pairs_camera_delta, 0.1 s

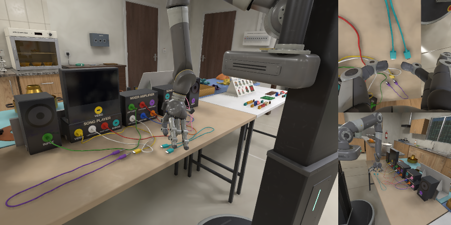R -7 111 864, -26 95 18, 41 28 -87, 30, tips 0 -28 158, 30 119 162, 0 26 160, -30 125 157. Base. Camera 437, 4 -95 -32

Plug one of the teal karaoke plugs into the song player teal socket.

position x=+1 y=+6 z=+3 rotation rx=+0.0 ry=-0.5 rz=-0.2 grip=-1 thumb thumb_x=+0 thumb_y=+0 thumb_z=+0 index index_x=+0 index_y=+6 index_z=-6 middle middle_x=+0 middle_y=+0 middle_z=+0 ring ring_x=+0 ring_y=+0 ring_z=+0 | base forward=+0 left=+0 turn_left=+0.0
